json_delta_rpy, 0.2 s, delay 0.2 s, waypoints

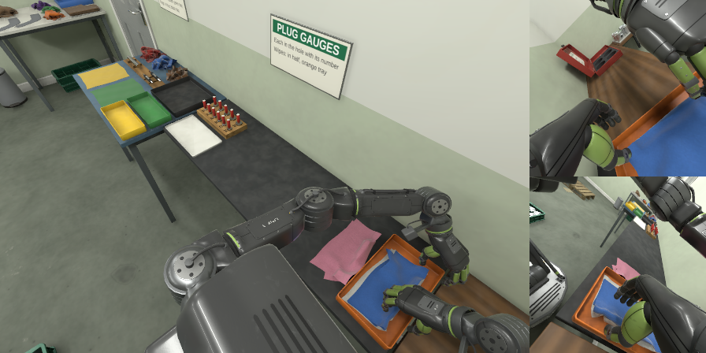R 392 -105 88, -1 0 -100, -1 100 0, 49, tips 15 15 124, 21 79 126, 4 79 125, -12 79 121, -28 81 109. L 572 -102 88, 0 -6 -100, 8 99 -6, 49, tips 15 -15 125, 21 -79 125, 4 -79 125, -13 -79 122, -28 -81 109. Base. Camera 48 -13 794, 40 52 -75, 78 -63 -1

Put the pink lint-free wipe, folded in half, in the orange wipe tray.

{"right": {"position": {"x": 0.3, "y": 5.1, "z": 7.9}, "rotation": {"roll": -0.1, "pitch": -0.1, "yaw": -0.3}, "grip": 0.52, "thumb": {"thumb_x": 0.1, "thumb_y": -0.9, "thumb_z": 0.0}, "index": {"index_x": 0.0, "index_y": 0.5, "index_z": 0.0}, "middle": {"middle_x": 0.0, "middle_y": 0.5, "middle_z": -0.1}, "ring": {"ring_x": 0.0, "ring_y": 0.6, "ring_z": 0.0}, "little": {"little_x": 0.0, "little_y": 1.5, "little_z": 0.0}}, "left": {"position": {"x": -0.3, "y": 5.4, "z": 7.8}, "rotation": {"roll": -0.1, "pitch": 0.1, "yaw": 0.0}, "grip": 0.52, "thumb": {"thumb_x": 0.1, "thumb_y": 1.0, "thumb_z": 0.0}, "index": {"index_x": 0.0, "index_y": -0.5, "index_z": 0.0}, "middle": {"middle_x": 0.0, "middle_y": -0.5, "middle_z": -0.1}, "ring": {"ring_x": 0.0, "ring_y": -0.6, "ring_z": 0.0}, "little": {"little_x": 0.0, "little_y": -1.6, "little_z": 0.1}}, "base": {"forward": 0.1, "left": -0.6, "turn_left": 0.0}}
